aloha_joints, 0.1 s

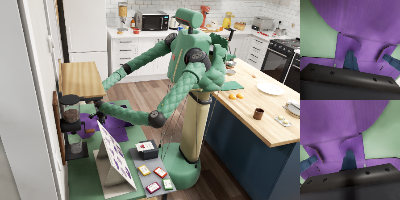R joints 46 29 -64 87 60 -81 49, 790 -70 23, -1 20 -98, 1 -98 -20, 0. L joints 57 32 -81 88 69 -71 55, 787 71 24, -1 -20 -98, 1 -98 20, 0. Torso joints 839. Base. Camera 970 1633 1194, -30 -81 -51, -95 32 6
[0.999, 0.560, -1.409, 1.532, 1.210, -1.237, 0.951, 0.00, 0.810, 0.502, -1.118, 1.521, 1.050, -1.405, 0.848, 0.00, 0.839, 0.000, 0.000, 0.000]

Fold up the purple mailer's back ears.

[1.000, 0.560, -1.415, 1.529, 1.213, -1.227, 0.949, 0.00, 0.806, 0.500, -1.117, 1.517, 1.047, -1.396, 0.844, 0.00, 0.839, 0.000, 0.000, 0.000]
